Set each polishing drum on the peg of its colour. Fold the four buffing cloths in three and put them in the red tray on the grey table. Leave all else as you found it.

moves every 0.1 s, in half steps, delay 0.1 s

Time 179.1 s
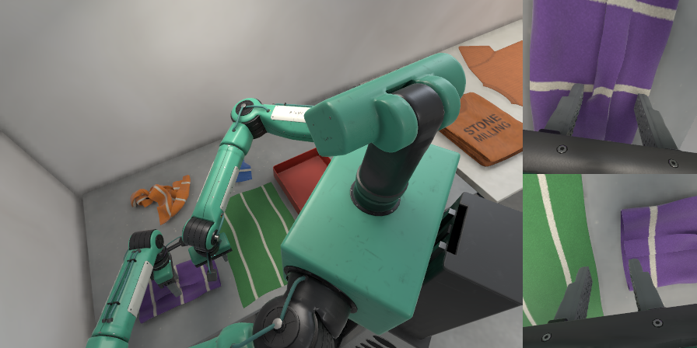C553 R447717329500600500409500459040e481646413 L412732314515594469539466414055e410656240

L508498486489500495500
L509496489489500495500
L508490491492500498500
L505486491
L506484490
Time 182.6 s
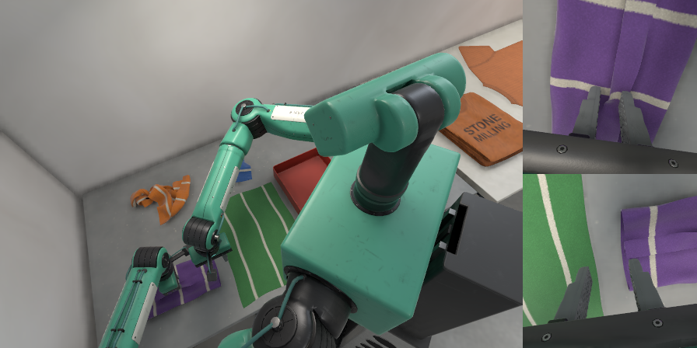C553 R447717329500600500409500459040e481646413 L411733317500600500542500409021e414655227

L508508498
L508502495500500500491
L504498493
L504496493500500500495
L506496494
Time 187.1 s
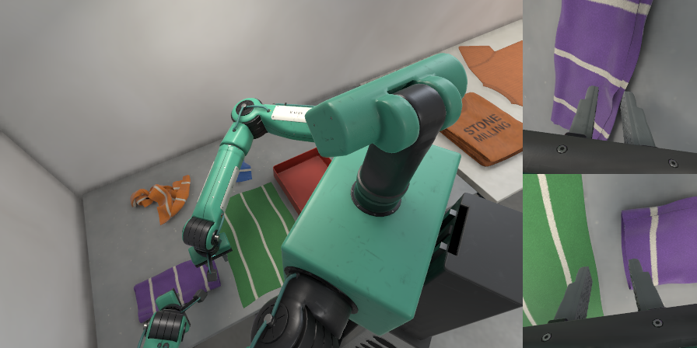C553 R447717329500600500409500459040e481646413 L417724301478586545541550424025e436641191

L468494499483474482504
L469496497482472484500
L469494497483472485504e469506535
L471494498483472485500e468504537
L469494500482472484504e470512538
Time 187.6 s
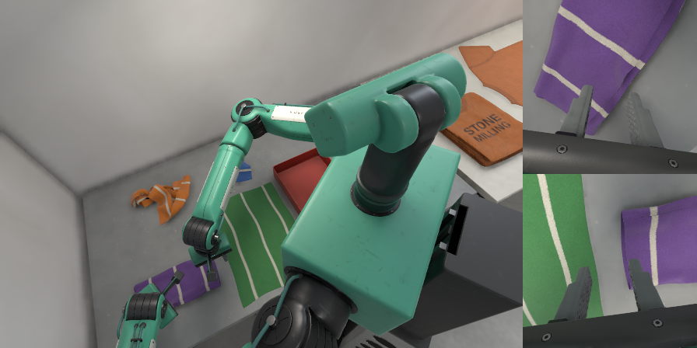C553 R447718329500600500409500459040e481646413 L407722300483595526566530432036e429644198

L469496500483472482500
L471496501484472483500
L475496503487470487500
L477496503488468488504
L479496504491468492500
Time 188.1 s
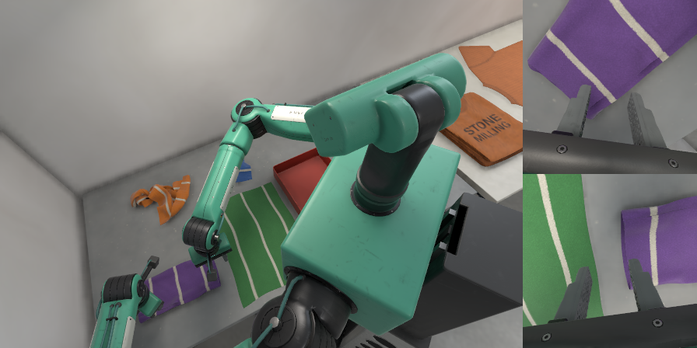C553 R447718329500600500409500459040e481646413 L399722300494599508586509450040e422647208

L481498505492466493500
L482500506494464494500
L484500507498464496500
L486500508499464497500
L489500507498464499500
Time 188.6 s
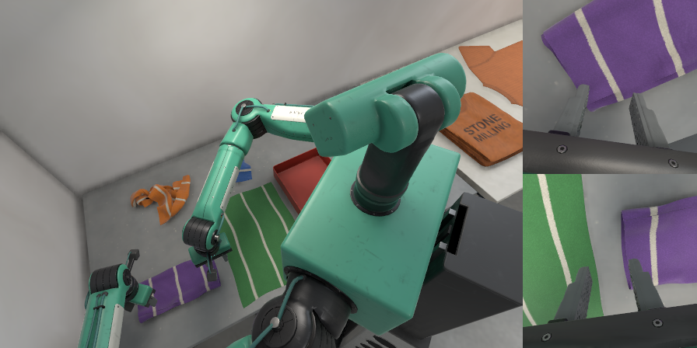C553 R447717329500600500409500459040e481646413 L393722302499600501598501480044e419649214

R494502499 L490500508498464499500
R484508500500500500503 L489502510500464500500
R472514500 L489502510500464500500e492500514
R465516500 L488500509500464500500e492500514
R463516499 L489500510500464500500
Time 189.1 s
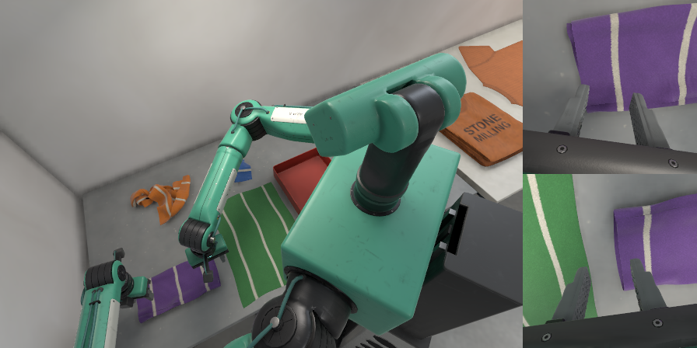C553 R443719329500600500409500459043e481647411 L389723304501600500599499514044e417651217

R466516498 L490502508500466500500
R472512500 L493500508501474503500
R481508500500500500503 L497498505501482503500
R493502500 L501498503500490500500
hold
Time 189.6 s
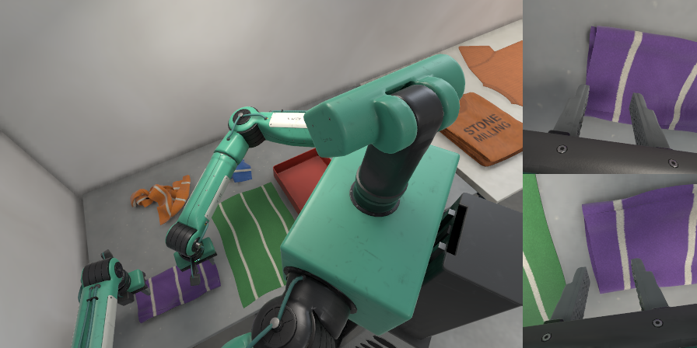C553 R434724329501600500409500459046e479650407 L386723306500600500592500540044e416652219

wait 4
R502498501
hold
hold
R502498501
hold
hold
R503518499 L503516499
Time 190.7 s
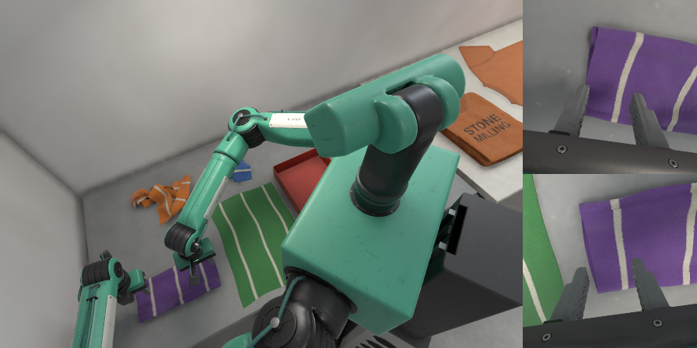C553 R434724329500600500409500459046e479650407 L386724306500600500591500541044e416652219

R501538498 L503536499
R499546497 L503546499
R498544499 L502542501
R500532500 L504532500
R503520502 L504520500
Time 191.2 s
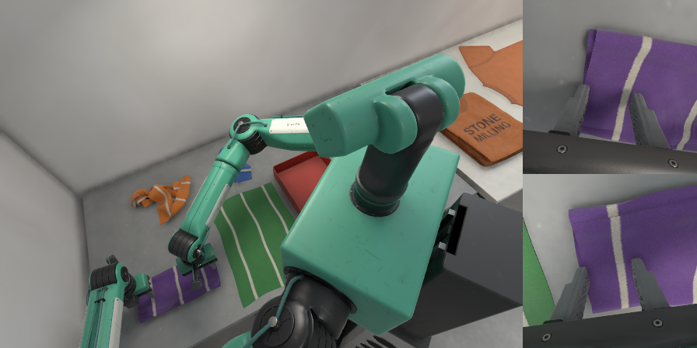C553 R433734328501600500409501459046e479654404 L386734306501600500591500541044e417656221

R504512500 L503512499
R503508499 L502508501
R502504501499500502497
hold
hold
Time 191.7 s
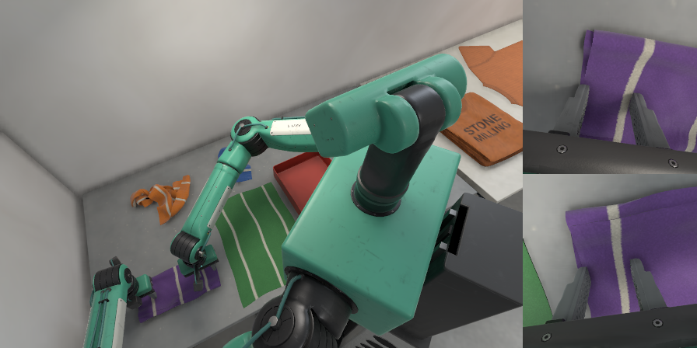C553 R433736328500600500409500459043e480656404 L387736306500600500591500541044e417657221

hold
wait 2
R500504500500500500492 L504500500500500500490
R497504498500500500490 L508500502500500500490
R495504497499500502490 L508502502500500500494
R497504498499500502490 L510500503500500500490
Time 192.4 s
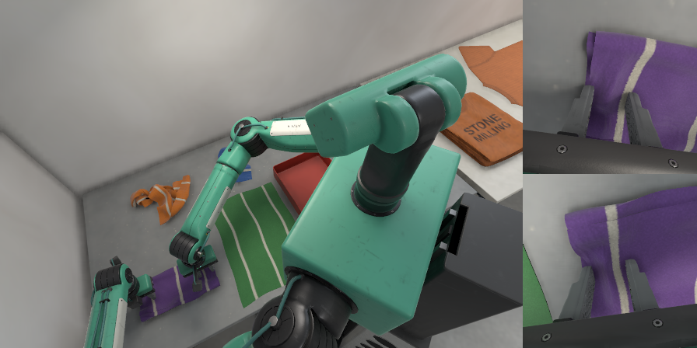C553 R432736328501600500409500459032e480656403 L387736306500600500591500542034e417657221

R497504498 L510500503500500500490
R497504498500500500490 L510502503501500498490
R495504497 L510500503
R495504497502500501492 L510500503500500500493
R497504498501500503492 L510502503
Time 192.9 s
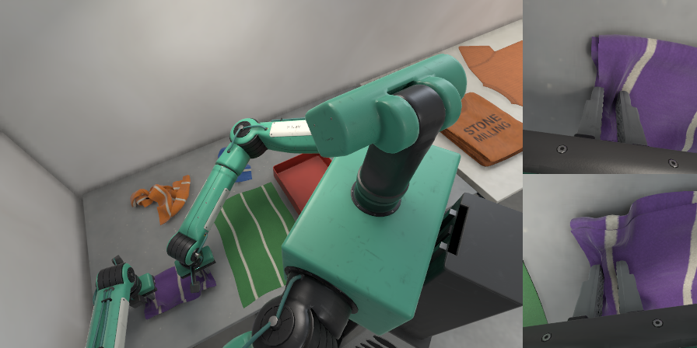C553 R431736327500600500409500458008e479656402 L389736307500600500591500542007e417657221

R498504499 L510502503498500499495
R496504500 L510500503
R496504500 L508502502
R498504499 L506502501
R500504500500500500500
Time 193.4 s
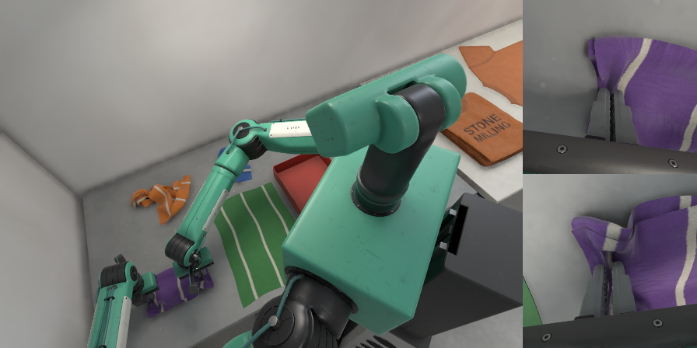C553 R429736327500600500409500458006e479656401 L390736307500600500591500542002e417658222

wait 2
L504502500
L504504500500500500515
L503504499500500500507
L498504499501500498511
L495504497
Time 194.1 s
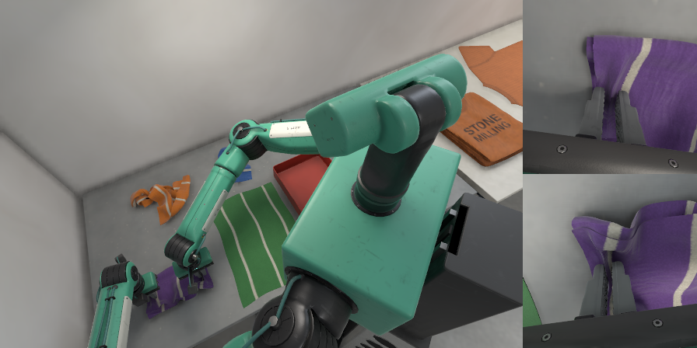C553 R429736327500600500409500458006e479656401 L390736307500600500591500542009e417658222

L495504497500500500515
L496504495
L496504495500500500508
L493504496
L493504496498500499509
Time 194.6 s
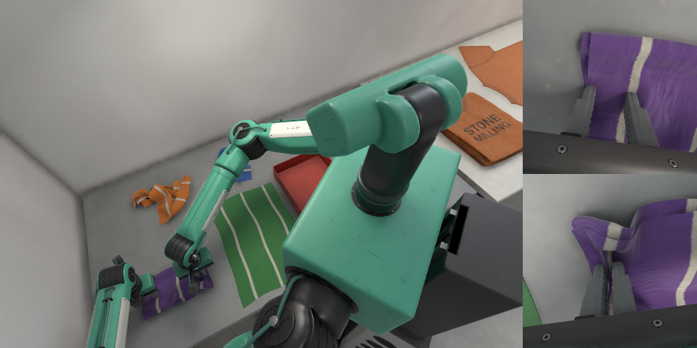C553 R429736326500600500409500458006e478656401 L389736307500600500591500542031e417658221

L496504495
L496504495500500500508
L495504497
L495504497
L498504496
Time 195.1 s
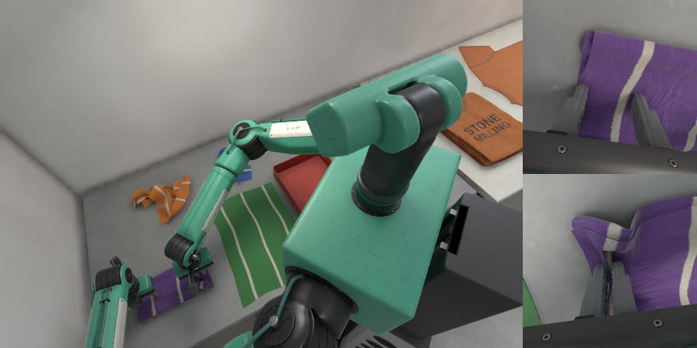C553 R429736326500600500409500458006e478656401 L387736306500600500591500542047e417658221

L498504496
hold
hold
L503504499500500500492
L504506500500500500490
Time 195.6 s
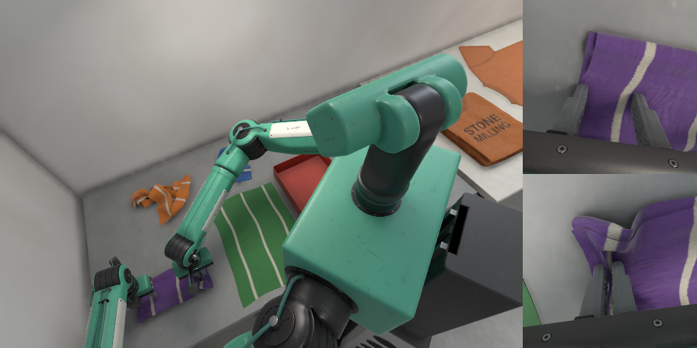C553 R429736326499600500409499458007e478656401 L386736306500600500591500542047e417658221

L506506501498500499490
L509506501498500499490
L509506501
L509506501501500498490
L509506501501500498490
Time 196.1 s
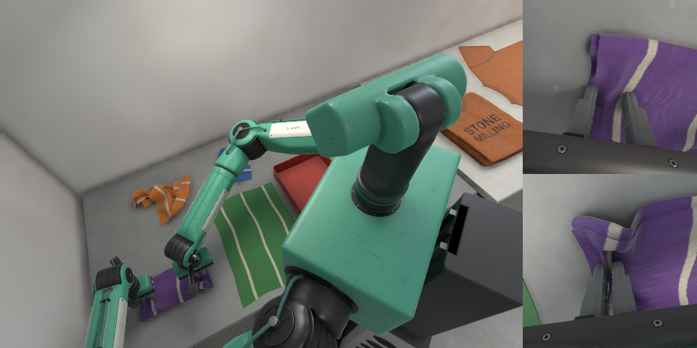C553 R429736326500600500409500458006e478656401 L387736306499600500591501542028e417658221

L511506502499500497494
hold
L510506503500500500495
L510506503
L511506502499500497495
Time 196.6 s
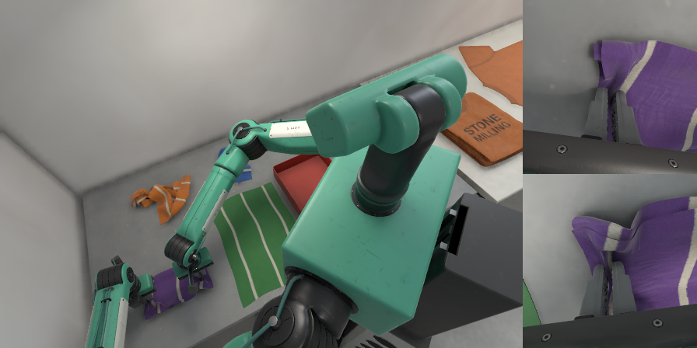C553 R429736326500600500409500458006e478656401 L388736307499600500591501542006e417658221

L509506501499500497500
L508506502
hold
hold
hold
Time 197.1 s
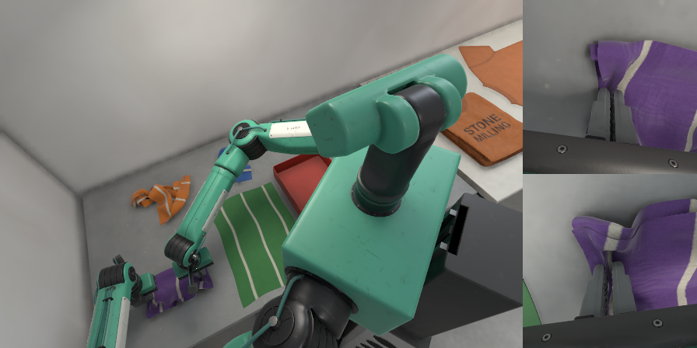C553 R429736326500600500409500458006e478656401 L389736307500600500591500542002e417658222

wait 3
L503504499500500500515
L501504498500500500513
L499504497e498496503
L498504496500500500507
L498504496
L498504496498500499513
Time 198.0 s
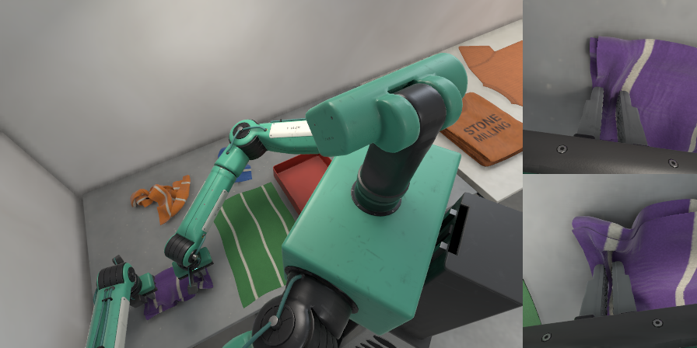C553 R429736326500600500409500458006e479656400 L388736307500600500591500542018e417657221

L495504497
L497504498501500498508
L497504498
L496504495500500500509
L496504495
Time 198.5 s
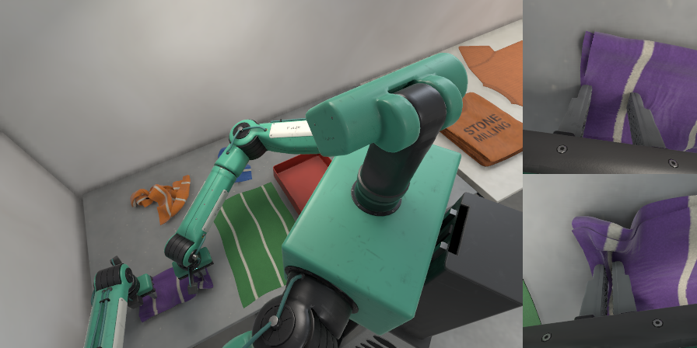C553 R429736326500600500409500458006e479656400 L387736306500600500591500542039e417657221

L495502497
L497492498
L501482498500500500515
L509482505498500503500
L513490510497500505500
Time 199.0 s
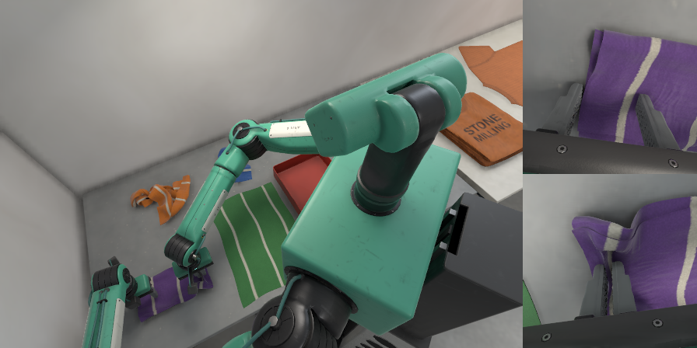C553 R429736326500600500409500458006e479656401 L386735306500600500591500542062e417656221

L510504511
L504512505
L503514499
L503512499
hold
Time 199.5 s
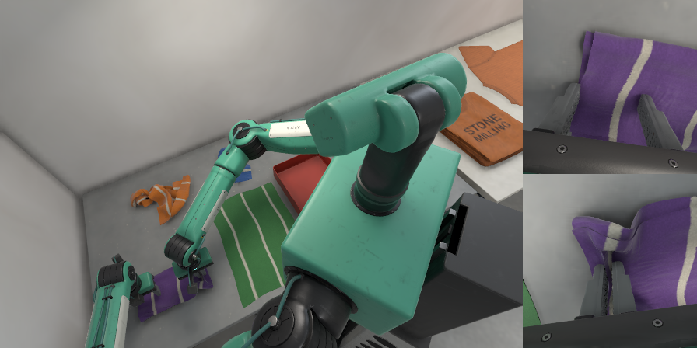C553 R429736326500600500409500458006e478656401 L388736307498600499591502542062e417657222

hold
L503504502499500502490
L505504503499500502490
L508504502500500500490
L506504501500500500490
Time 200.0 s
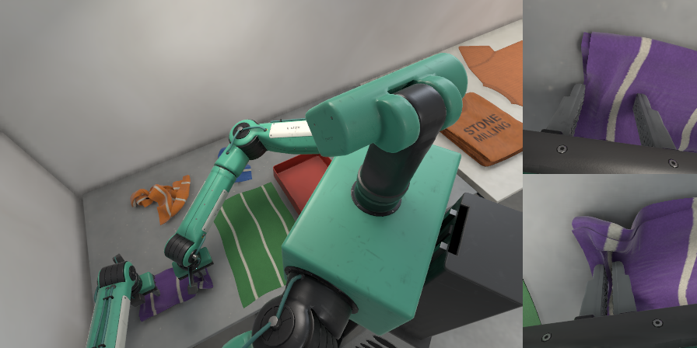C553 R429736326500600500409500458006e479656401 L388736307498600499591502542052e417658222

L506504501499500502490
L506504501499500502490
L506504501
L504504500499500502490
L506504501
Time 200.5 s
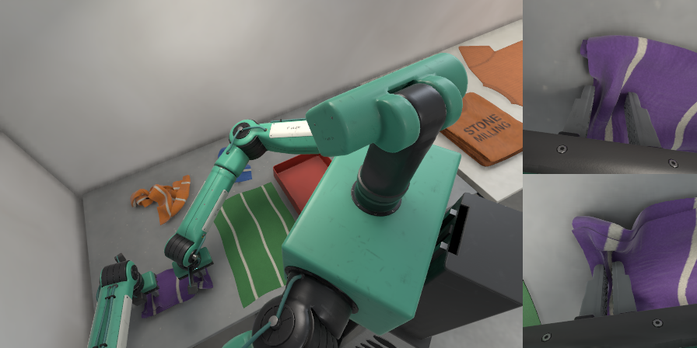C553 R429736326499600500409499458006e479656400 L389736308498600499591502542033e417658222

L506504501500500500490
L506504501500500500490
L508504502500500500493
hold
L509504501500500500494
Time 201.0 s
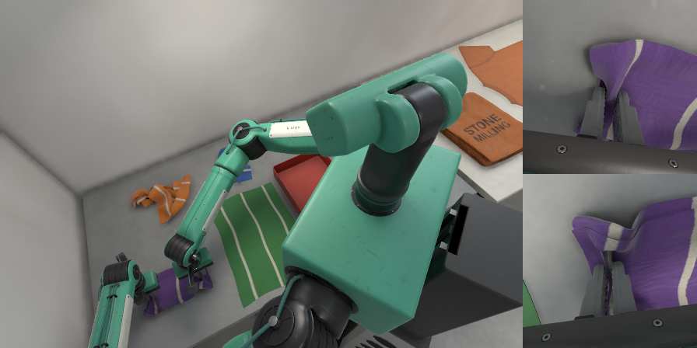C553 R429736326500600500409500458006e479656400 L390736308498600499591503542012e417658222

L509504501500500500494
L508504502498500499495
hold
hold
hold
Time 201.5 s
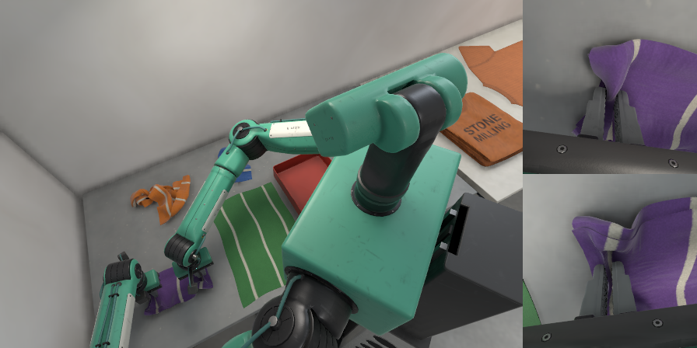C553 R429736326500600500409500458006e479656401 L391736309498600498591503542011e417658223

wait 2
R503490502 L504492500
R504476500 L504476500
R504458500 L503456499501500498500
R504444500 L503442499
R503438502 L503436499
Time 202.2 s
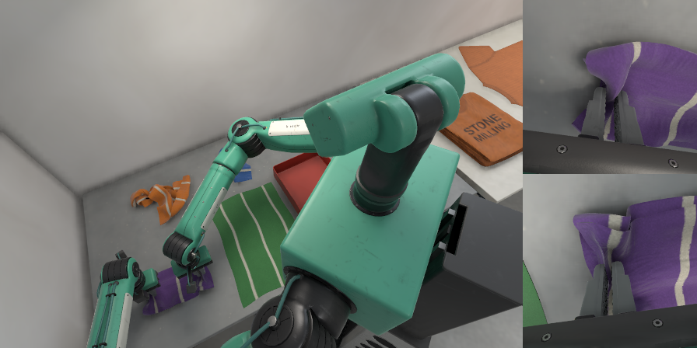C553 R429732326500600500409500458006e478653402 L391732309498600499591502542010e417656222

R503440502 L501438498e494472494
R503442502 L500440500501500498500
R504440500 L502438501
R504440500 L502438501
R504442500 L503442499
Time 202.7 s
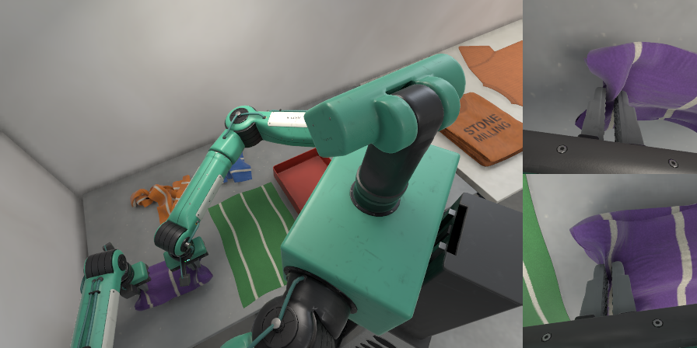C553 R429715327499600500409499458006e477645404 L391715309500600500591500542010e416650220

R504454500 L503452499
R504470500 L503468499
R503484502 L502484501501500498500
hold
hold
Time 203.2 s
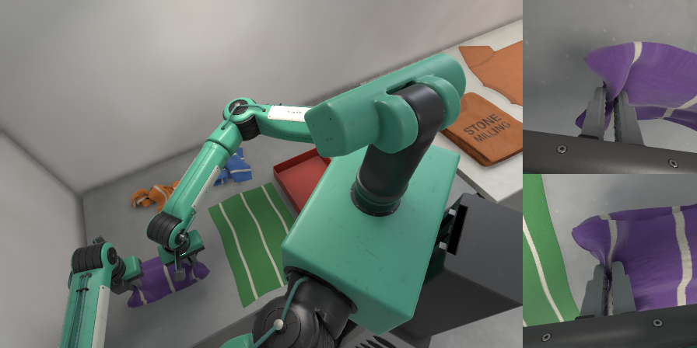C553 R430705327499600500409499458006e477639406 L391705309500600500591500542010e415647219

hold
B500500499
B496502493
B489506481
R505498499 B481510467
L505494496499500502500 B474514455
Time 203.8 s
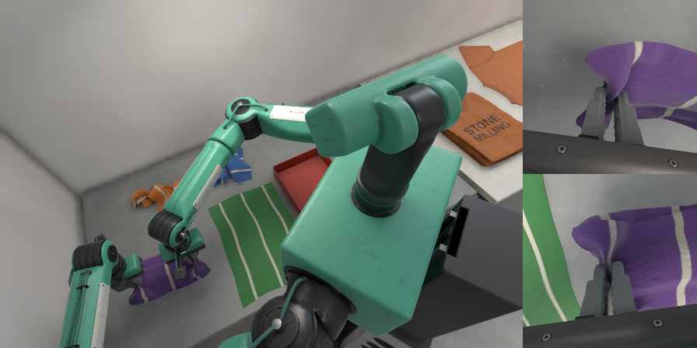C553 R431705328500600500408500461006e481639405 L392705311501600500592499539010e414647220

B468518444
B464521435
L502498501 B461523430
B459525427
B458525426
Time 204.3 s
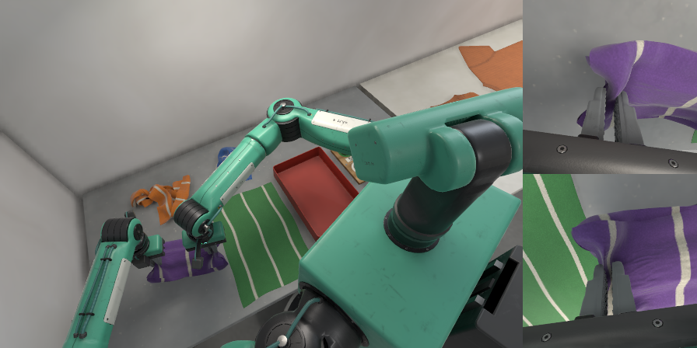C553 R447705335499600500402499481006e512639400 L405705327500600500598500518010e407647234

B460524428
B463521434
B467519441
B473515451
B480512463
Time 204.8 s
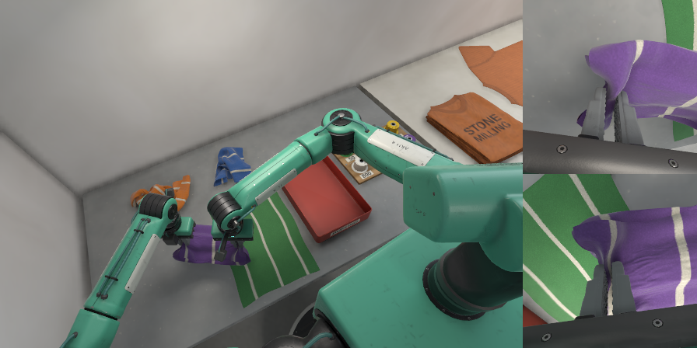C553 R467705338499600500400499507006e546639385 L424705341500600500600500493010e402647251

B487507477
B494503490
hold
hold
hold
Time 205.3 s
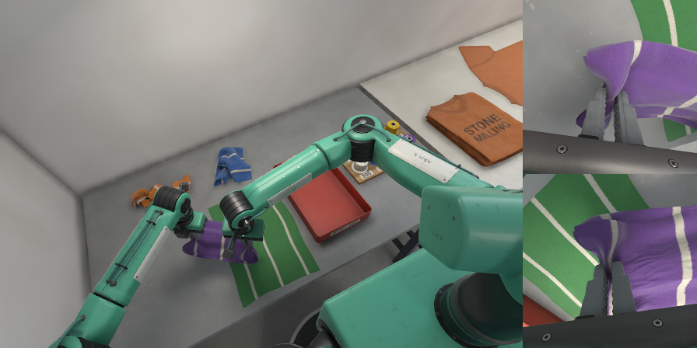C553 R472705339499600500401499515006e555639379 L430705345500600500599500485010e402647257

hold
hold
hold
hold
R512496503500504500500 L513496510500504500500
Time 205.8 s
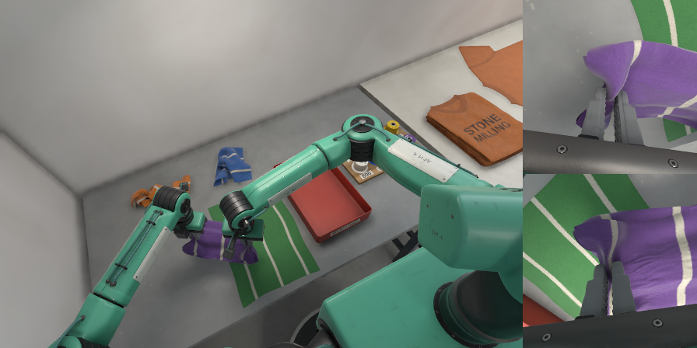C553 R472705339499600500401499515006e555639379 L430705345500600500599500485010e402647256

R525494506500508500500 L525494520500508500500
R535494512500510500500 L536494529502510501500
R538496514500512500500 L542496535502512501500
R543498517498516499500 L547496538500514500500
R548498517499516497500 L552496541500516500500
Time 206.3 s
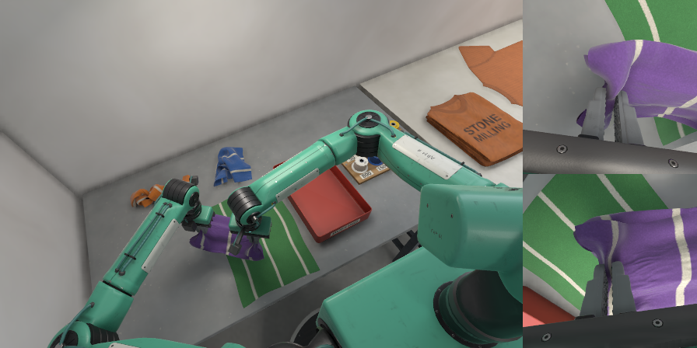C553 R478704341499600500402499522006e560639383 L437704351500600500597500478010e403648264

R551498519501518498500 L559496545501518503500
R555498522500520500500 L563496550501518503500
R560498525500522500500 L570496554500520500500e529506579
R563496527500522500500 L575496557500522500500e535504582
R565496528498524499500 L579496559502524501500e541506583
